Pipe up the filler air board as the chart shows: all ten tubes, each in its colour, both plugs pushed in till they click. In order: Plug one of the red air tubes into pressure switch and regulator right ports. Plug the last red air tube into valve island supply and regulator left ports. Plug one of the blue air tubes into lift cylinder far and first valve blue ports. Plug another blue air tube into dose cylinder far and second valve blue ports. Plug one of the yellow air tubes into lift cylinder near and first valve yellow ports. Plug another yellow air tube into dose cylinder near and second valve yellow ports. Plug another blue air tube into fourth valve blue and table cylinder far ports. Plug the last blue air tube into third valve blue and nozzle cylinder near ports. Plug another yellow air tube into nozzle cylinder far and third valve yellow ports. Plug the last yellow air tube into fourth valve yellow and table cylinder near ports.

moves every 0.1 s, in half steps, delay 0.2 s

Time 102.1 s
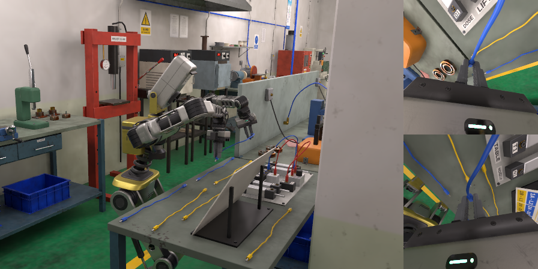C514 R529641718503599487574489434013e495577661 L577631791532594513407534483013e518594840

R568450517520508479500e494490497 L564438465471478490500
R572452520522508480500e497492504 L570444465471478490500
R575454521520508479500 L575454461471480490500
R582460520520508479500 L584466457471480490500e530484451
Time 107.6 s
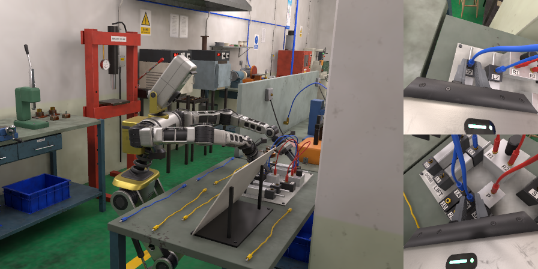C514 R588662733561570537552500415020e506605662 L634662761562571465452499412020e538612816

R463460472e479460459 L457462524500502500500e472472550
R453454460500506500500e471458448 L437460531500506500500e461472566
R447454449500508500500e462456442 L423462532500508500500
R444458440500510500500e457462439 L414462532500510500500
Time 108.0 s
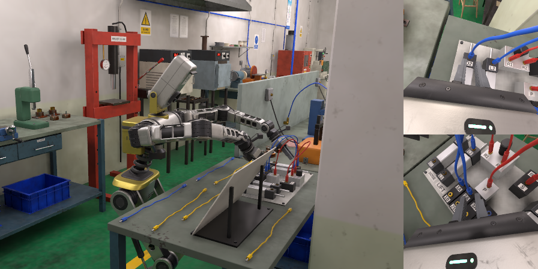C514 R580654726562570535550499413020e501596654 L624655766561570464450499413020e532607827

R443460436500512502518e451464438 L409460529502510500518
R443462434500512502500e447468439 L406454521502510500500
R444464432500510500500e440472440 L408448511500510502500
R444466430500510500500e436478441 L412446501500512502500
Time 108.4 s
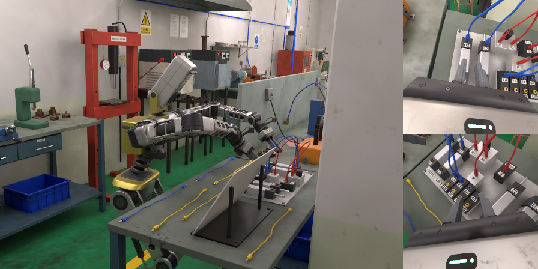C514 R567644713565570530542500409038e490588640 L605645773559570461445500417038e519606843

R445468428500512502500e433482444 L412444493500512502500
R445468428500512502500e429486448 L414442483500510500500
R443468428500512502500e422490448 L415442473500510500500
R443468426500512500500e418496452 L420444460502512502500
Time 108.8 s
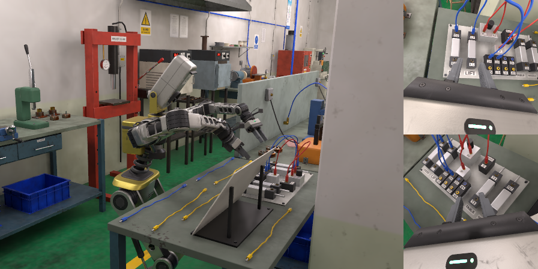C514 R555637697567570524535500406038e475584627 L585633771556570456438500421038e509606850

R445468426500512500500e417502455 L422450448502512502500
R445468426500512502500e414510459 L427462435500510500500
R445468428500512502500e415516465 L433474426500510500500
R446470431500512502500e414520469 L442490420500512502500
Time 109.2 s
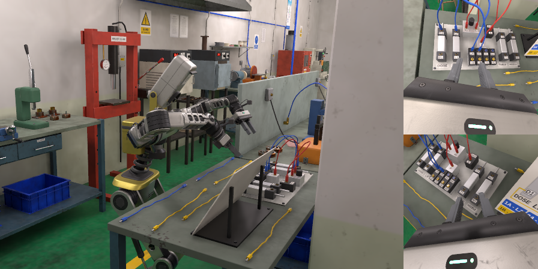C514 R541628679569570518525500403038e456584617 L566622758552570452432500427038e510603849

R449472435500510502500 L452502420500510502500
R461478450500508500500 L465506438500506500500
R475486469 L479504461500504500500
R490494486500502502500 L491504482
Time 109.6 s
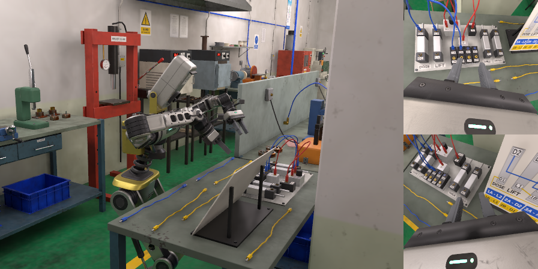C514 R531623667570570513518500402038e440590612 L557621743549571449428500431038e517596842

R499498496 L499502496500502500500
hold
hold
L500500500 B500500499
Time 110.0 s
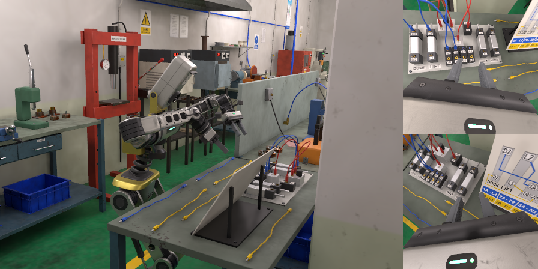C514 R530622666570571513518500402038e438591611 L556622742548571448427500432038e519596840

B500500494
B500500484
B500500472
R498500498 L500500498 B500500461
B500500452
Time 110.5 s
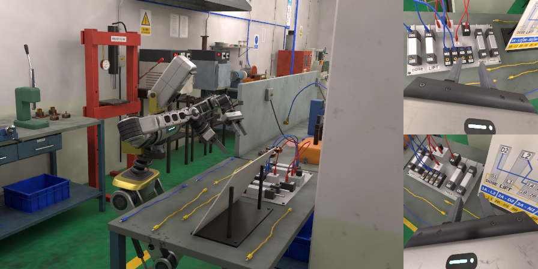C514 R527622662570571509513500401038e432591612 L556622737546571446424500435038e523596837

L498500498 B500500444
B500500436
B500500430
B500500426
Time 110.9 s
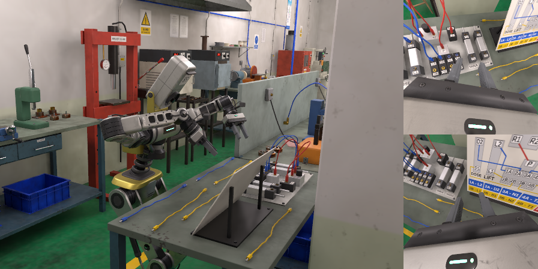C514 R512622648571571497496500400038e410591615 L554622717536571439414500449038e539596821

R498500500 B500500424
B500500423
B500500425
B500500428
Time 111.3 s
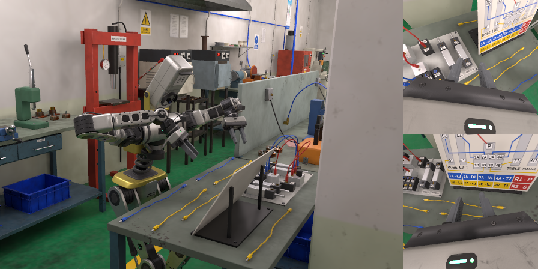C514 R492622635569570483476500403038e382591625 L547622694523571433405500468038e555596795

L500500500 B500500432
B500500438
B500500446
B500500455
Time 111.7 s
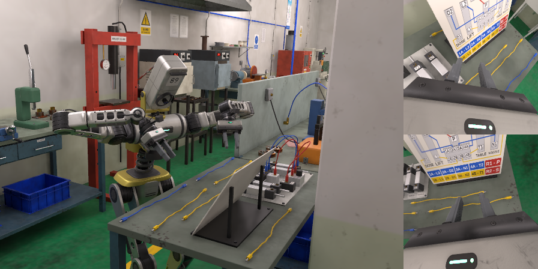C514 R468622626564570468455500411038e359591640 L535622671508571430401500489038e565595770

R502500500 B500500465
L502500500 B500500476
B500500488
R502500500 L502500502
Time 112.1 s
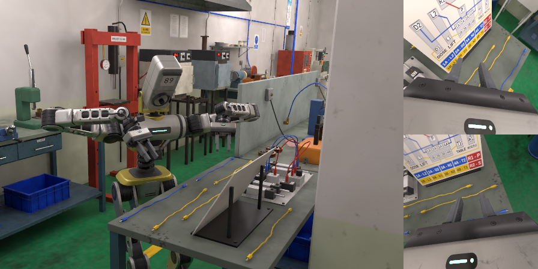C514 R453622624559570460444500417038e349591649 L525622659498571430400500503038e567595756

L502500502
hold
hold
hold
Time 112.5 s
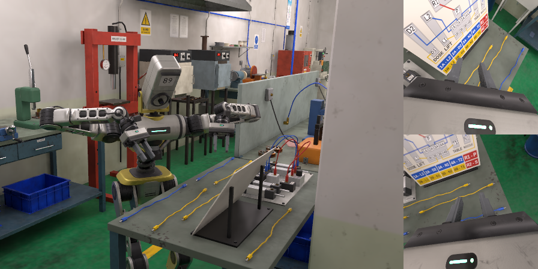C514 R452622624558571460443500418038e349591650 L525622659498571430400500503038e567596755

L513500505500502498500
L530500512503506496500
L555500521503510496500
L578500527503512494500
L591500526505514493500
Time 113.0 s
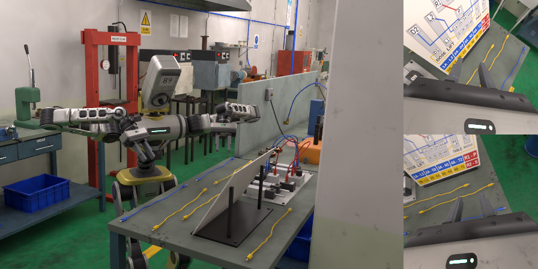C514 R452622624558571460443500418038e349591650 L531622662496572431400502508038e568599761

L597504517506516491500
L598510507506516491500
L600516501506514491500
L597522492506514491500
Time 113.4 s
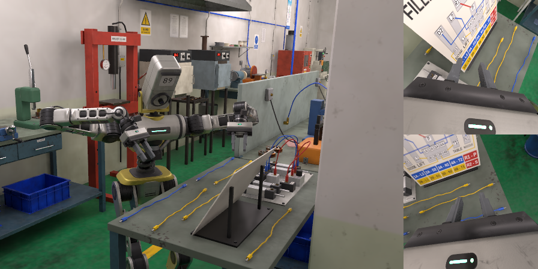C514 R452622624558571460443500418038e349591650 L552623666492575434402507519038e567605769

L594528486506516491500
L588536476504516491500e504490470
L583542469504516491500e506492458
L576546464504514489500e506494450
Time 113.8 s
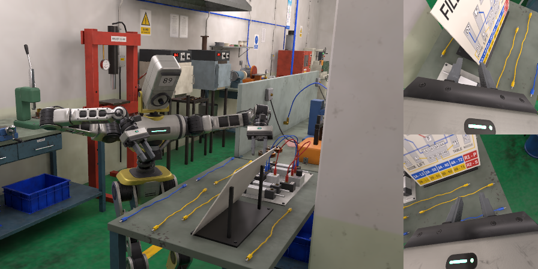C514 R452622624558571460443500418038e349591650 L571628663490578438405511530038e568605765

L570558456506514491500
L561562449504514491500
L551568445504516491500
L542570443506516489500
